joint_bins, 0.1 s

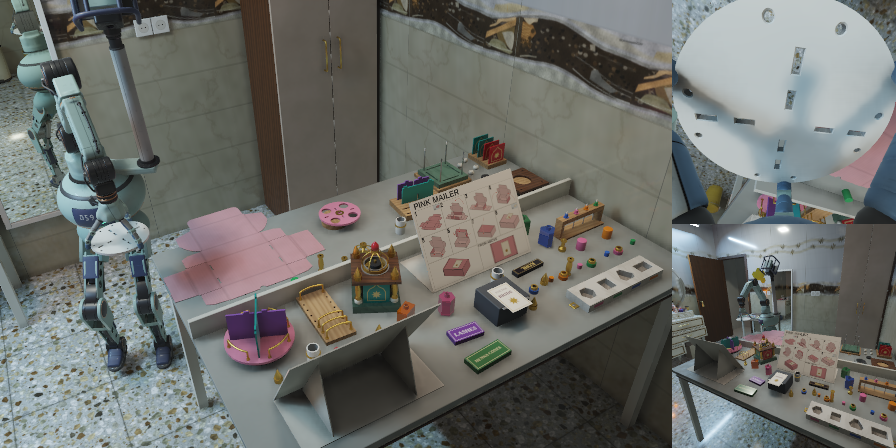R joints -25 28 101 -3 47 -86, 449 214 189, 0 -1 -100, -40 92 0, 142, tips 0 -96 137, 85 49 136, -84 49 136. Torso joints 308. Base. Camera 2064 829 1271, -83 4 -56, 8 100 -4

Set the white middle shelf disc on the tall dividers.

128 128 129 128 128 128 255 128 128 128 128 128 128 128 128 128 128 143 123 134
